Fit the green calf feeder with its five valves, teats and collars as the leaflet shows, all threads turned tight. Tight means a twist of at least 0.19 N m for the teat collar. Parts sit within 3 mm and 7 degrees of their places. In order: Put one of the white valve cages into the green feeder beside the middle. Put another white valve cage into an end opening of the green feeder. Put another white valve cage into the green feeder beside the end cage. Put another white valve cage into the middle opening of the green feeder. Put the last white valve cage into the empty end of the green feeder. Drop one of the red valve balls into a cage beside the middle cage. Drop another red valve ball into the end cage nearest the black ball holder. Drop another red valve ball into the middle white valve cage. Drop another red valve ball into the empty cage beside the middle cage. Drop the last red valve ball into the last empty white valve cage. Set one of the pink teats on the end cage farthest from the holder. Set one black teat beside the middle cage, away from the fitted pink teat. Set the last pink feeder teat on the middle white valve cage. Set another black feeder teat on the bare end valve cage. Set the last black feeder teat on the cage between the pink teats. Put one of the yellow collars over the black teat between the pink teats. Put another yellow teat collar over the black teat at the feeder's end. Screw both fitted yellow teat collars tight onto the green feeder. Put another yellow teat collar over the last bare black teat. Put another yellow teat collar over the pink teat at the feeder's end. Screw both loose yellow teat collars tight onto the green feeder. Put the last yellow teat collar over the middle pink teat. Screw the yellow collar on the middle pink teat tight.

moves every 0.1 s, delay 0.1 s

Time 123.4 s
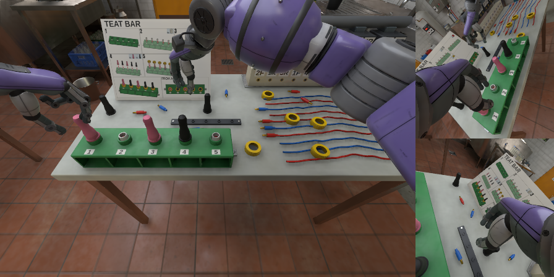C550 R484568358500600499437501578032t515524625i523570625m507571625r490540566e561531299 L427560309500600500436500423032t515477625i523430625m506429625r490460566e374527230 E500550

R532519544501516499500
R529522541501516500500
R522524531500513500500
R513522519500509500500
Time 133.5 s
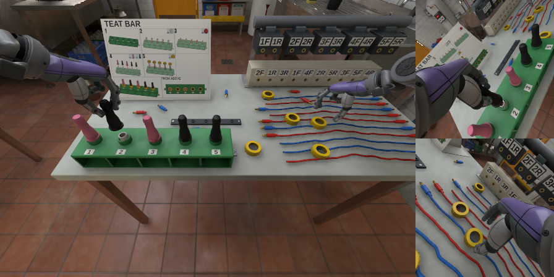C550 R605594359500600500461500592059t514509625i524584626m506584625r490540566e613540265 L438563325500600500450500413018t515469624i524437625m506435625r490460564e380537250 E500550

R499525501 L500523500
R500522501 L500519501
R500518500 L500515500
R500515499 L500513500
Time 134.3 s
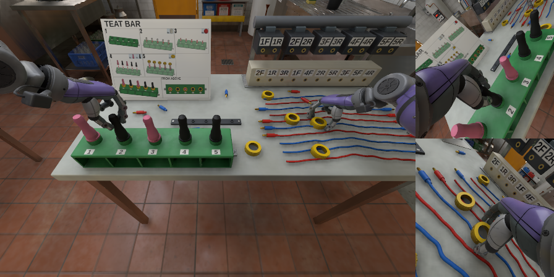C550 R604606359500600500462500592059t514509625i524584626m506584625r490540566e611546265 L438574325500600500450500413018t515469624i524437625m506436625r490460564e379540247 E500550

Rt501502500i500497500m500497500 Lt500499500
Rt501504500i500495500m500495500
Ri500495500m500495500 Lt500501500i500499500m500499500
Rt500504500i500495500m500495500 Lt500501500i500498500m500498500
Rt500504500i500495500m500495500 Lt500502500i500497500m500497500
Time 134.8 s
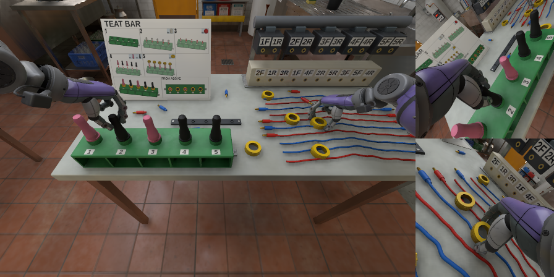C550 R604606359500600500462500592051t515513625i524579626m506579625r490540566e611546265 L438574325500600500450500413019t515470624i524437625m506435625r490460564e379540247 E500550

Rt500504500i500495500m500495500 Lt500503500i500497500m500497500
Rt500500499i500499500m500499500 Lt500506500i500494500m500495500
Rt500506499i499498499m500498499 L500498500t500511500i500489500m500490500r500500501
Rt500512498i499495499m500496498r500500497 L500487500500499500500t500515500i500485500m500486500
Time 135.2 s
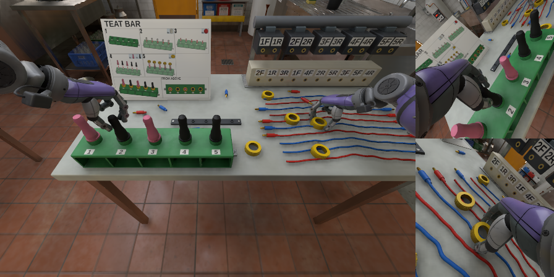C550 R604606359500600500462500592048t515513624i524576626m506576626r490540566e611546265 L438574325500600500450500413029t515475624i524431625m506430625r490460564e379540247 E500550

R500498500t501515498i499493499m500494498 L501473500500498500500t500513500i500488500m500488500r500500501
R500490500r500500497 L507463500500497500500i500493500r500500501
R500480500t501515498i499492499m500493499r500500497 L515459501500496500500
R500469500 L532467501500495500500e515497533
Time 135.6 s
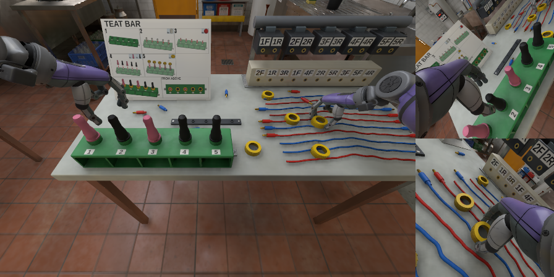C550 R604603359500600500462500593045t515515624i524575625m506575625r490540562e612545265 L440563325501600500453500412057t515489624i524417625m506417625r490460566e380538250 E500550

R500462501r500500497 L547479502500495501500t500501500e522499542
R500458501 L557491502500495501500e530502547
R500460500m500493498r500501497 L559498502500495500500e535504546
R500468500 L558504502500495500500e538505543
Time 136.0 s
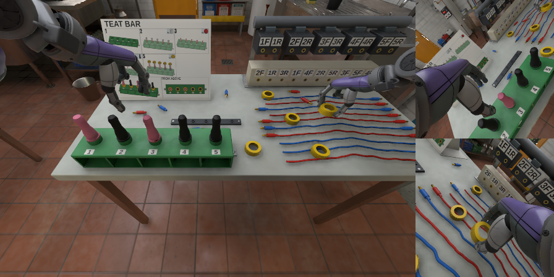C550 R604588360500600501462500593045t515515624i523575625m506575625r490540559e613540264 L459556326500600500460500409059t515490624i524417625m506416625r490460566e389538266 E500550

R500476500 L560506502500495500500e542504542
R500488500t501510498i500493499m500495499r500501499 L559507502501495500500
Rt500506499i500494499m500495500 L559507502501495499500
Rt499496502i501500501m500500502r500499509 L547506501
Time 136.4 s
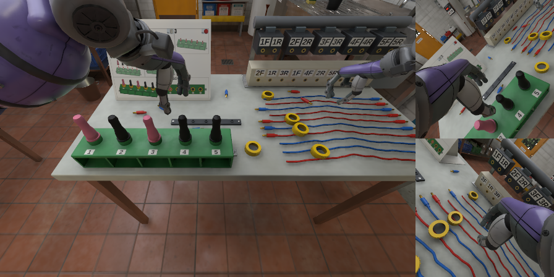C550 R604580359500600500462500592020t516531622i523566624m506566623r490542557e614536264 L483558327500600500466500406059t515490624i524417625m506416625r490460566e406539284 E500550

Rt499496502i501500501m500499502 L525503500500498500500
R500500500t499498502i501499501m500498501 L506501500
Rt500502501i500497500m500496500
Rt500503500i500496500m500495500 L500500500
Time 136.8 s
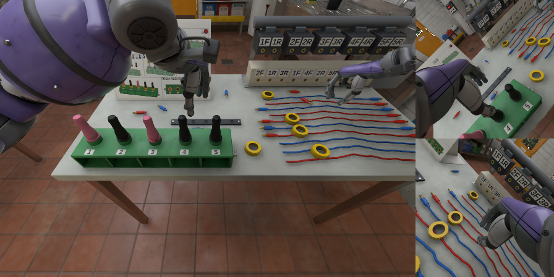C550 R604580359500600500462500592020t515529624i524564625m506564625r490541566e614536264 L493559327500600500469500405059t515490624i524417625m506416625r490460566e417540290 E500550

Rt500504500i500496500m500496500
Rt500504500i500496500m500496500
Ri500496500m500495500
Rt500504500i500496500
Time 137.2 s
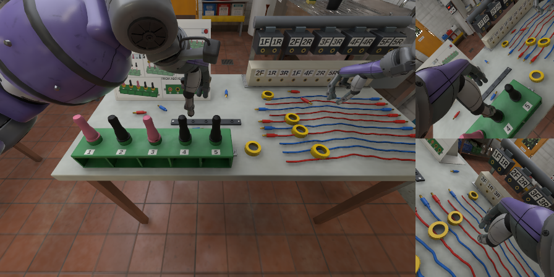C550 R604580359500600500462500592011t515533624i524559625m506559625r490541566e614536264 L493559327500600500469500405059t515490624i524417625m506416625r490460566e417540290 E500550

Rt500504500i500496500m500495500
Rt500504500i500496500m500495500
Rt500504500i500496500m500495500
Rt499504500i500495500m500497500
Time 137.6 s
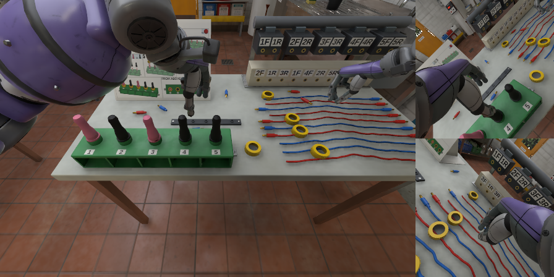C550 R604580359500600500462500592001t516538624i524554625m506552625r490541566e614536264 L493559327500600500469500405059t515490624i524417625m506416625r490460566e417540290 E500550

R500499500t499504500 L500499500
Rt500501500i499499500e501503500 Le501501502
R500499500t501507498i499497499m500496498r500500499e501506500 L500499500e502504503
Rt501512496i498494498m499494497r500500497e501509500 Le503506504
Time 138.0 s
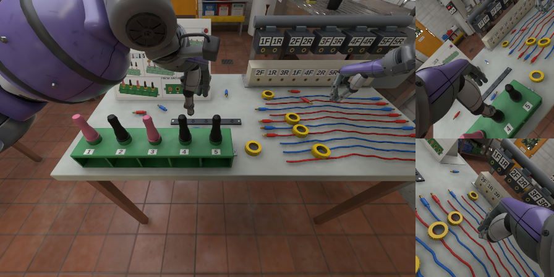C550 R604578359500600500462500592000t515540625i524551625m506551625r490541566e614535264 L493558327500600500469500405059t515490624i524417625m506416625r490460566e417539290 E500550

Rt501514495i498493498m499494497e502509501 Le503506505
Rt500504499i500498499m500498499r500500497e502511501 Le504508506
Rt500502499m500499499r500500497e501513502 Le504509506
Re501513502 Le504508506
